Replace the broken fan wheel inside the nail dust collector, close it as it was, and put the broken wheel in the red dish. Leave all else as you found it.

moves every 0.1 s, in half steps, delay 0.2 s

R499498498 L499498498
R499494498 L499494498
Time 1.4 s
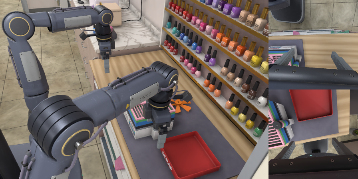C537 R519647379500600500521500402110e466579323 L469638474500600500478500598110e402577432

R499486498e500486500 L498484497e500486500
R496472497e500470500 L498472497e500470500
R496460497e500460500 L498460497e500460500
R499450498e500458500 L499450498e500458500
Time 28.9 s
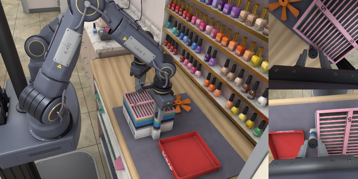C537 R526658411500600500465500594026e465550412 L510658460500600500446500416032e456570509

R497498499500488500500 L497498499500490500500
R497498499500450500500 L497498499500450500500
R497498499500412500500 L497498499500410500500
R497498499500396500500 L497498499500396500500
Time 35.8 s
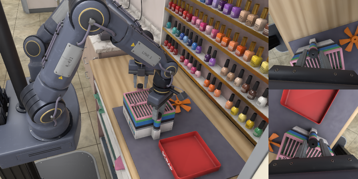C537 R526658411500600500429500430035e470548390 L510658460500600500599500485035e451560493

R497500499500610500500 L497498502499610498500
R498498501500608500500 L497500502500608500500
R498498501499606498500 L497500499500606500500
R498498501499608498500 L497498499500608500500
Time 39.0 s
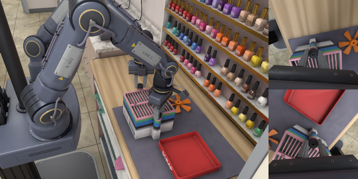C537 R527658411500600500453500412026e470548389 L510658460501600500599499514026e450559493

R496496500501390502500 L498498501501390502500
R495496498500390500500 L498496501500390500500
R495496498500392500500 L498496501500392500500e493492458
R495496498501390502500 L498496501500390500500
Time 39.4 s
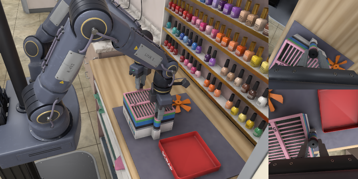C537 R527658412500600500532500405026e472550383 L510657460500600500557500582026e449557486

R495496498500390500500 L497496499500390500500
R496496497500390500500 L497496499500390500500
R496496497498392501500 L497496499500392500500
R496496497498394501500 L497496499500392500500
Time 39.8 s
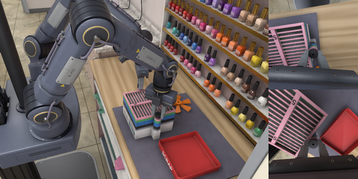C537 R526658412500600500591500459026e473551378 L510657460500600500478500598026e447555477

R496496497500394500500 L497496499500392500500
R496496497500392500500 L497496499500394500500
R498496497498392501500 L497496499500392500500
R498496497500394500500 L497496499500392500500
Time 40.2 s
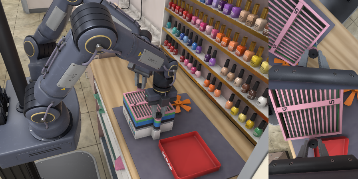C537 R526658412500600501592500538026e475553373 L510657460500600500414500551026e445555469

R499496498500392500500 L497496499500392500500
R499494498499390498500 L498496501500392500500
R499494498500392500500 L498494501500392500500
R497496499500392500500 L498496501501392502500
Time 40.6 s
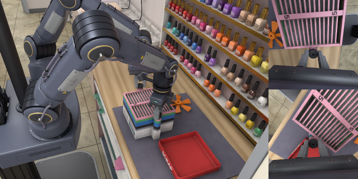C537 R526658412500600500535500594026e477555369 L510657460500600500404500472026e443556460

R497500499500394500500 L498500501501394502500
R498500501500404500500 L498500501502404499500
R498498501500442500500 L498498501501442497500e496514472
R498498501499480498500
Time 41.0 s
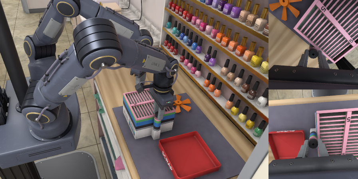C537 R526657411500600500457500590026e478558364 L510657460499600500454499411026e442559451

L498498501500498500500
hold
hold
R498486501 L497480502499502498500
